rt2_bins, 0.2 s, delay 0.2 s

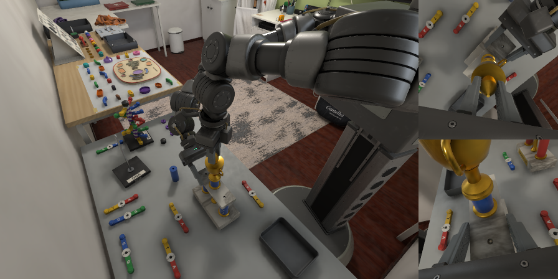R 576 -34 131, -23 79 -57, 96 28 0, 56. L 567 1 277, 0 0 -100, -68 -73 0, 24. Camera 687 383 727, -20 -69 -69, -95 30 -3

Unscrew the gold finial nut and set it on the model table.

0 128 128 128 128 128 128 162 128 128 128 128 128 132 232
